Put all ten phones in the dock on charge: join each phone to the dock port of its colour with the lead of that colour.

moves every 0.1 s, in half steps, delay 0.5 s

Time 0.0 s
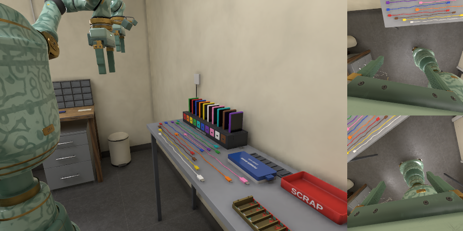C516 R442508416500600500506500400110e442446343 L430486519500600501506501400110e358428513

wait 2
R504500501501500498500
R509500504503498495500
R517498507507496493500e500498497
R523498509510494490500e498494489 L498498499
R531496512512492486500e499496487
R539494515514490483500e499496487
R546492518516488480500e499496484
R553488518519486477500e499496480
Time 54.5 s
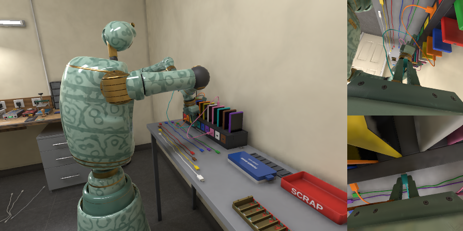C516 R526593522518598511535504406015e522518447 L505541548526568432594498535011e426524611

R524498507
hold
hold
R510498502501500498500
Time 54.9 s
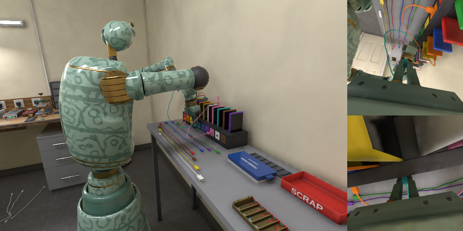C516 R528593522519598511535504406015e522518447 L504541548527568432594498535011e425524611

R498498499500500503500
R497498498500502503500
R497498498499502502510
hold
hold
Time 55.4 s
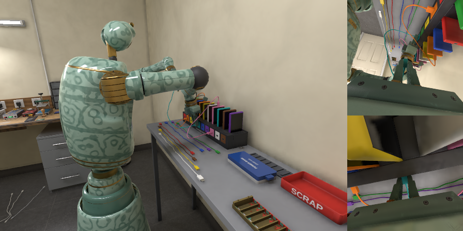C516 R528593522519598511535503406015e522518447 L504541548527568432594498535011e425524611

hold
R498496499
R493472495
R487448491501500498511e503472485
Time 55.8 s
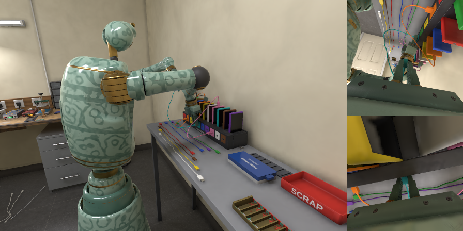C516 R528593522517598510535504406025e522518447 L505541548526568432594498535011e426524611

R474436475501506498500e505462472
R458436459498510499500e504456466
R446438445497514498500
R441442437498518496500
R450450429496524495500
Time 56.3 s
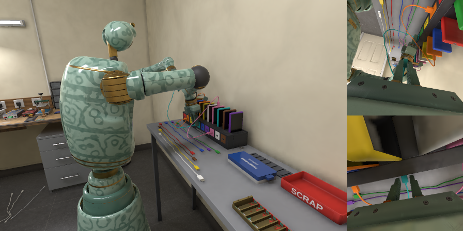C516 R527591522517598510535504406025e522517447 L505541548526568432594498535011e426524611

R463460423495530494500
R481474429495534494500
R499488436493536493500
R510500441493538493500
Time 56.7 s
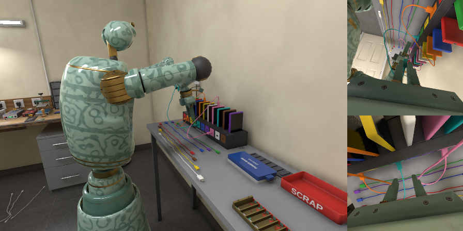C516 R520577514519598509529503404036e523508440 L505541548526568432594498535011e425524611

R516504445494536491500
R518504447496536492500
R518502447495536494500
R516504445495536494500
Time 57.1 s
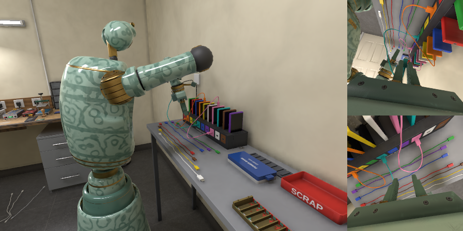C516 R512569499525597502509500400036e523499432 L505541548526568432594498535011e425524611

R517504448494536491500 L502498497
R518504447494534491500 L519498479
R516504445494534491500 L539496459
R516504445496536492500 L557494440
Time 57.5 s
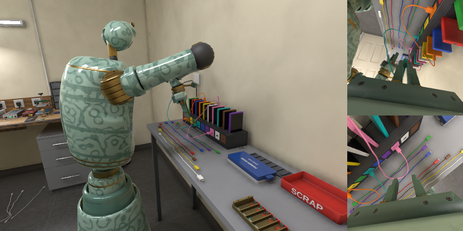C516 R515570488529595491482496402036e523498427 L505541548526568432594498535011e425524611

R516504445496536492500e502508472 L568494430e583490468
R518506447496534492500 L573494427
R520508446493534493500 L574492425
R529510445494536491500 L574492425498500499500
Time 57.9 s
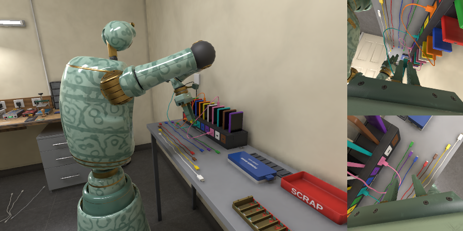C516 R518570476531593480457494410036e523497422 L506541547526568432594498535011e428524610

R537514440496536492500 L574494425
R551522438496534492500 L574494425
R562528436496534492500 L574492425498498499500
R569532436496532492500 L573492427
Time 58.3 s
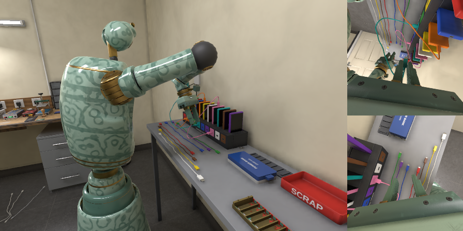C516 R522572465529591469435495424036e523498416 L520540533526569432594499534011e444523603

R572536438496530492500 L575496428
R559548451496524495500 L576504429
R541556465496516495500 L575514435
R520560482 L564532454
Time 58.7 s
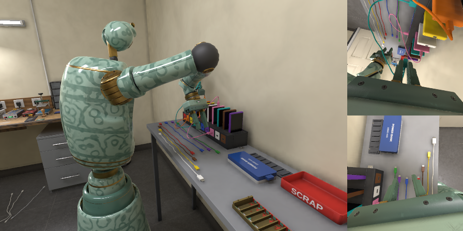C516 R530575452525588459418496443036e522500408 L535539517525568432594499534011e461521591

R505554496 L547546474
R499532502 L526552491
L508546499
L500528500
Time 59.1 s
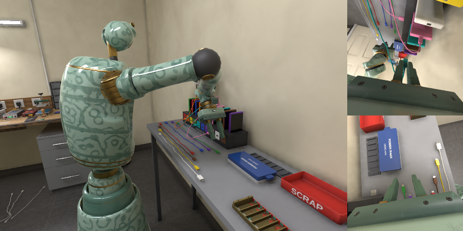C516 R544584440518585451407499463036e522505402 L551539502526568431594499534011e475519573

hold
hold
L499498502499500502500
hold
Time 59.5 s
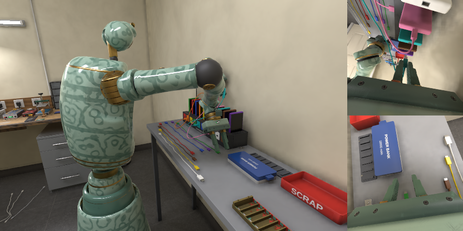C516 R547594437518585450406499466036e524512403 L561547495526568431594498534011e481522560

hold
L500510500
L500522503498500499500
L500524503
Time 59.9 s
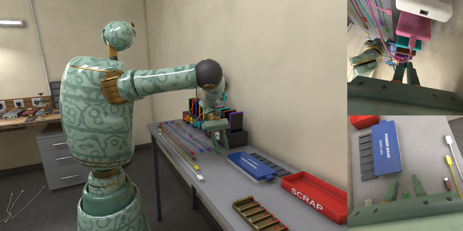C516 R547594438518585450406500466036e524512403 L561551495526568432594498534011e481524560

L500520503498498499500
L499516502
L499512502
L499506502
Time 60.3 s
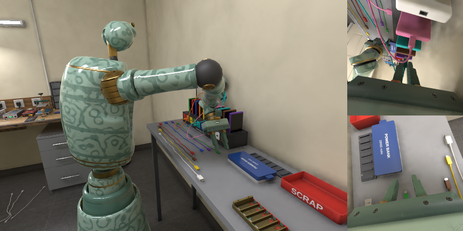C516 R547594438518585450406500465036e524512403 L561551495526568431594499534011e481524560

hold
hold
hold
L500502503
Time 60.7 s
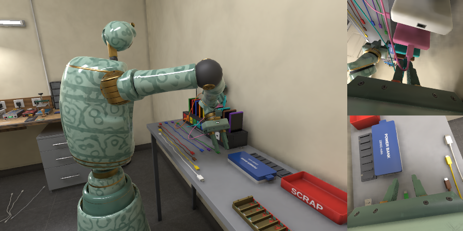C516 R546594438518585450406500466036e524512403 L562556496527567431594499535011e480527561

L502504501
L500510500
L500514500502500501500
L500520500504500501500
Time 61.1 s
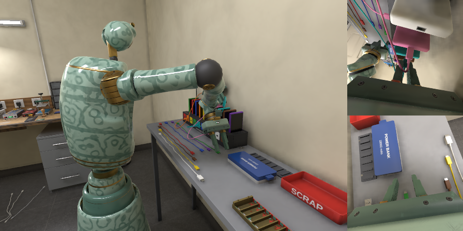C516 R546594438518585450406500466036e524512403 L561557496527567431594499535011e480528561

L500530500506500502500
L500534500507500505500
R502502501 L503532500507500505500
L502532501
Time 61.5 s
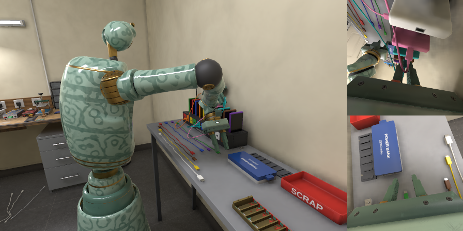C516 R546594438518585450406500465036e524512403 L562558496527567431594498535011e480528561

hold
hold
L502518501503500502500
L502506501500500503500
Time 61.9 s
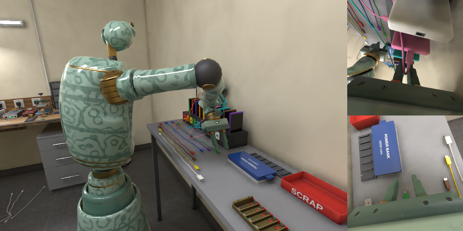C516 R546594438518585450406500465036e524512403 L561559496527567431594498535011e480529560

L502504501
L502502501502500501510
hold
hold
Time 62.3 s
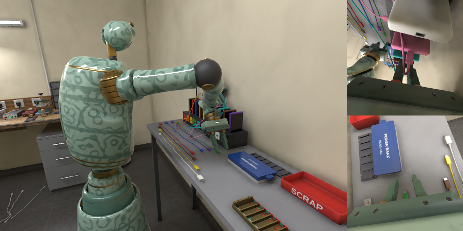C516 R546594438518585450406500465036e524512403 L561559496527567431594498535011e480529560

L498500499
L496496502
L490478518
L482456533
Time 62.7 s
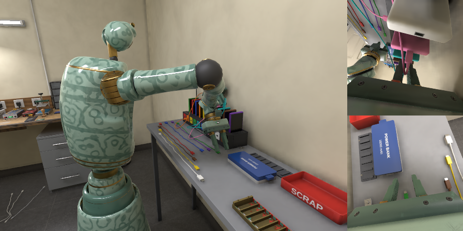C516 R546594438518585450406500465036e524512403 L562559496527568431594498535011e480529561

L466436532504500501500
L450426523509502504500
L432430524517502507500
L418446533523500509500
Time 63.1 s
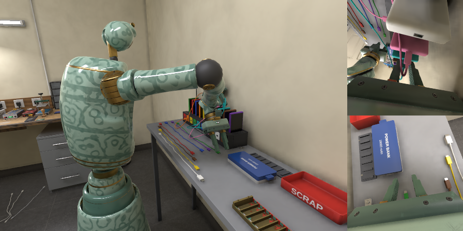C516 R546594438518585450406500465036e524512403 L562559496527568432594498535021e480529561

L410476552526500511500
L407502567528502512500
L407520574528502512500
L409526575528502512500
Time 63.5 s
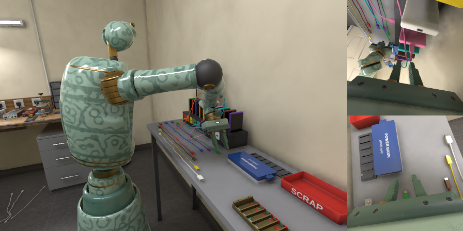C516 R547594438518585450406500465036e524512403 L555548502526570434594498535021e477522569

L409526578528500512500
L412528578528500512500
L415538580530502513500
L423546583531502514500
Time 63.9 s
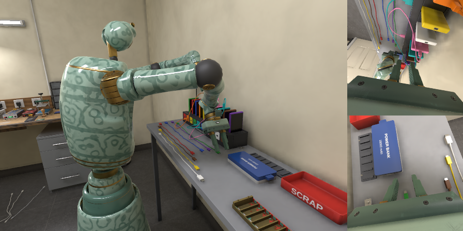C516 R546594438518585450406500466036e524512403 L538541513521582447594498535021e468512582

L433558582534500514500
L445572583536500515500
L461584577536500515500
L476592573536500515500
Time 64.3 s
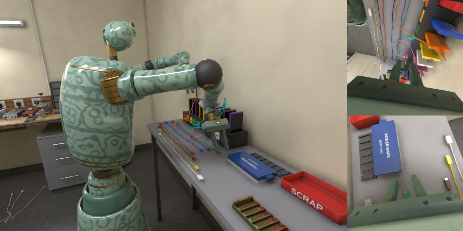C516 R546594438518585450406500466036e524512403 L519547529515592464594498535021e456507594

L485596570536500515500
L490598564534500514500
L493592549528500509500
L494584533520500507500
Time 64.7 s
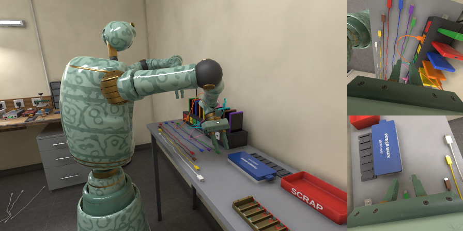C516 R546594438518585450406500466036e524512403 L506559546506599486594499534021e447506600

L497572518
L498562506
L498536499
L498512499
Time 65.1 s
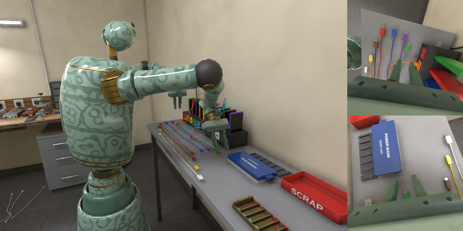C516 R546594438518585450406500465036e524512403 L502578561496599511594500535021e449509599

hold
hold
R498500510500492500487
R497502522500484500500
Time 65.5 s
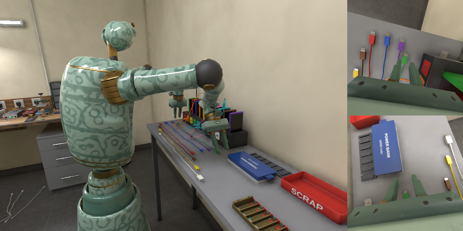C516 R547594438518585450406500465036e524512403 L501594566493598519594500534021e452516598

R494502530500478500500
R494502533500474500500 L500502500
R493502534500472500500 L500516500500502500500
R493502534502474501500 L500530503
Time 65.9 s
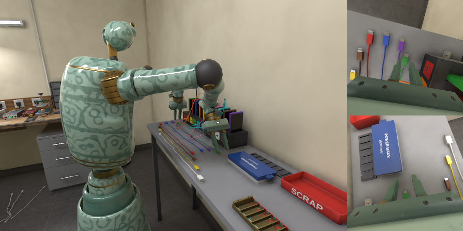C516 R546594438518585450406500465036e524512403 L501596566493598519594500534021e453517598

R494502530502478501500e502506511 L499530502
R494504523500482500500 L500522500
R496512512
R499520504 L500504500
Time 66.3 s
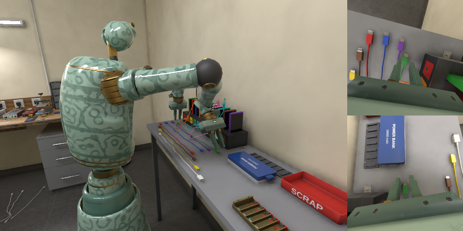C516 R546595444527585454414500450023e525512407 L501596566493598519594500534021e453517598

R500522500
R498522499 L501500498
R498518499 L502502497
R500514500 L502508497
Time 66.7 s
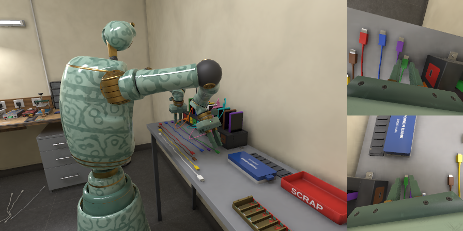C516 R544596450533585458422499437023e525512410 L501602566493598519594500533021e454520597

hold
R498502499 L498502499
hold
hold
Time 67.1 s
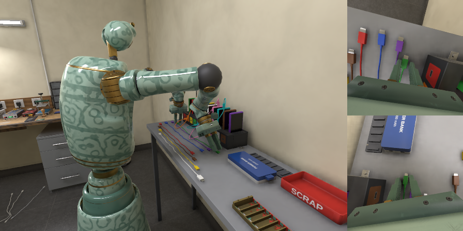C516 R545601450533585458422499437023e526515412 L502602566493598519594500534021e454521597

L498502499
R498502499500498500477 L498502499500500500479
hold
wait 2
R497498498 L498498499
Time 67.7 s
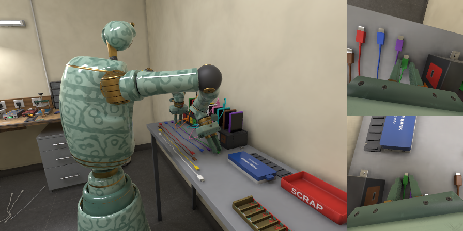C516 R545602450533585458422500437023e526516412 L502603566493598520594500534021e454521597

R488478496 L492480494
R473458496 L479458485
R441456486 L446454472
R412468473 L416466463
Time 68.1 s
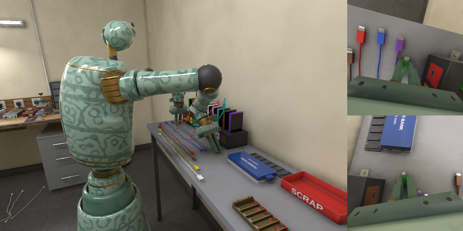C516 R545602450534585459423500437011e526516412 L502603566493598520594500534015e454521597

R398476465 L402474459502502501500
R398474468502502504500 L403476457500506503500
R415462485511504508500 L434478462500518503500
R439450504521506515500 L470480467500530503500
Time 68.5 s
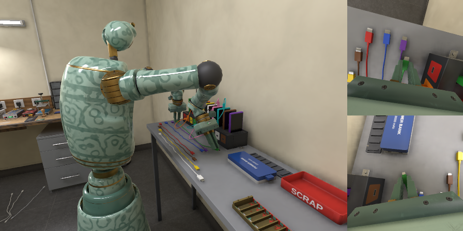C516 R541597450534585459423500437011e525513411 L499598563494598519594499534015e453519598

R465446519529506518500 L496484471502536501500
R482446529532506520500 L508486474500538500500
R490444535532508520500 L512486476500540500500
R492442536532508520500 L512486479500540500500
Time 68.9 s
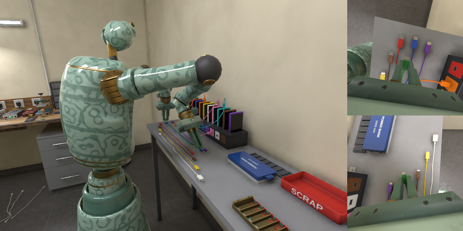C516 R520591444533586460423500437011e524509407 L480593555494598520595499530015e447515601

R494442537535506520500 L510486478500538500500
R495446535533506518500 L512486476500536500500
R495450538532506520500 L512486476500538500500
R499452543532506520500 L513488478500538500500
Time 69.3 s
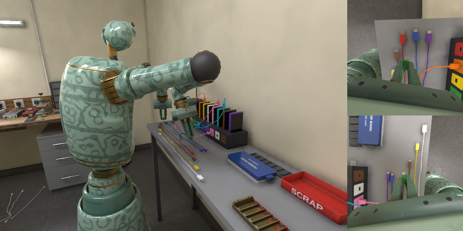C516 R514580448520595478420503440011e520506394 L479589549499598521600500505015e450512599

R503458548533506518500 L513486478498538499500
R505462552533506518500 L512486476498538499500
R507466556535506520500 L512486476500538500500
R509470557533506518500 L512486476500538500500
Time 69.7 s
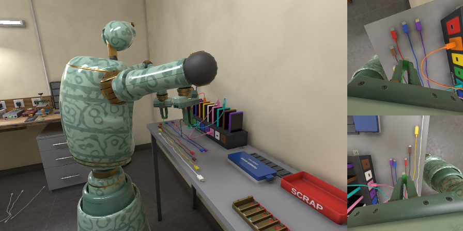C516 R512568456506600501416506446011e516507384 L482586544505598521597500477015e453508596

R512472557533508518500 L512486476500538500500
R510472558532508520500 L510488478500538500500
R512470560533506518500 L510486478500538500500
R512470560533506518500 L513488478500538500500
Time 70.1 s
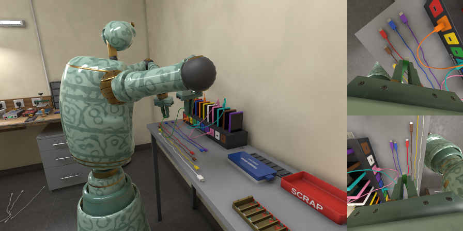C516 R513559466493597525413507451011e514510380 L484584540511598519587500450015e456505593

R513470558533506518500 L521494480500538500500
R513470558533506518500 L532504488500536500500
R512468557533506518500 L555524502498532499500
R511470554533506518500 L573542514498528499500
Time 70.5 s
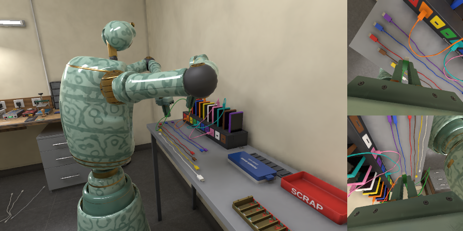C516 R516553478482586547410505456011e515515381 L487581535515598516570501428015e458502591

R511474547527506517500 L579550523500522500500
R509480536521504512500 L576548524501514498500
R503488519511502505500 L566536517500506497500
R499494504 L557526506
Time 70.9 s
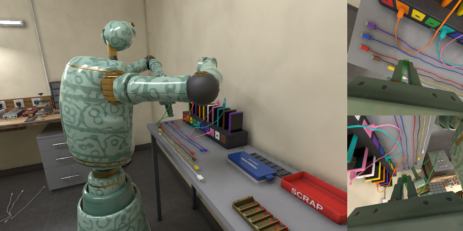C516 R519546491474569567408503461011e517521384 L493581532518598511548501412015e459501588

L539514486
L523506470
R498500499 L510500475
hold
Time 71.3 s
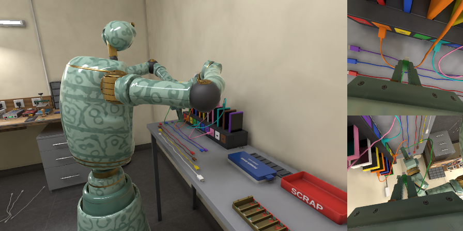C516 R521541500470553579407500465011e519527387 L509591536519598509535501406015e463507587

hold
hold
hold
hold
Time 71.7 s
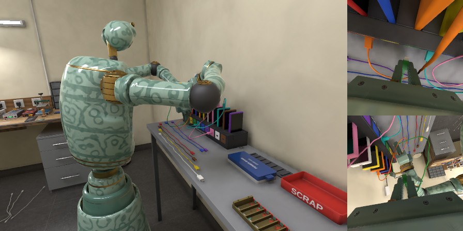C516 R521541500470553580406500465011e519527388 L517594533520598508535501406015e468511582

hold
R497500500
hold
hold
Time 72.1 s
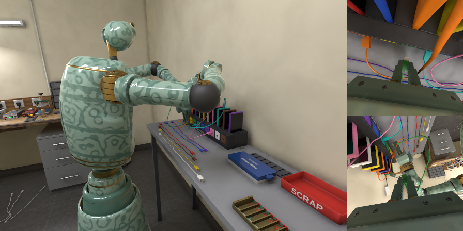C516 R521541500470553579406500465011e519527388 L517594532520598508535501406015e468511582

hold
L510500502500502503500
L521500508
L523500509499500504500
R498498499 L519500508
L515498506
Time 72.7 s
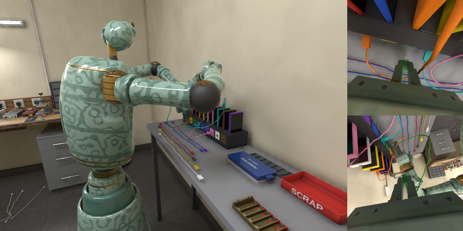C516 R521541500470553579406500465011e519527388 L517594532520598508535501406015e468511582

L510498502
L506498502
hold
hold
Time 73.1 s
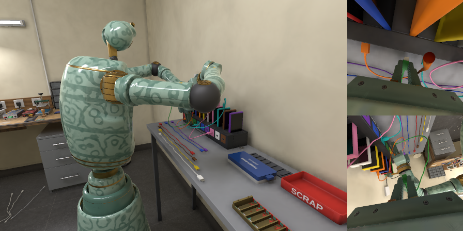C516 R521541500470553579406500465011e519527388 L520594533518598508534502406015e469511580

hold
hold
L499500502
L505500503
